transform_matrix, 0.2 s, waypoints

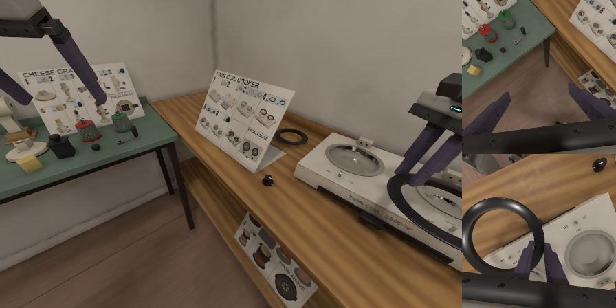R 501 -301 168, 0 0 -100, 95 32 0, 22. L 407 423 315, 34 17 -93, 35 -94 -4, 128. Base. Head 13 37. Camera 155 19 428, 77 18 -61, 23 -97 0
right matrix: -0.324 0.946 0.000 0.501 0.946 0.324 0.002 -0.301 0.002 0.000 -1.000 0.168; gripper: 0.022
left matrix: 0.874 0.351 0.336 0.407 0.311 -0.936 0.166 0.423 0.372 -0.041 -0.927 0.315; gripper: 0.128
base: 0.000 0.000 0.000
head: 0.229 0.652

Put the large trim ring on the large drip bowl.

right matrix: -0.172 0.985 0.004 0.512 0.985 0.172 0.002 -0.303 0.002 0.005 -1.000 0.170; gripper: 0.000
left matrix: 0.874 0.351 0.335 0.407 0.312 -0.936 0.166 0.424 0.372 -0.041 -0.927 0.315
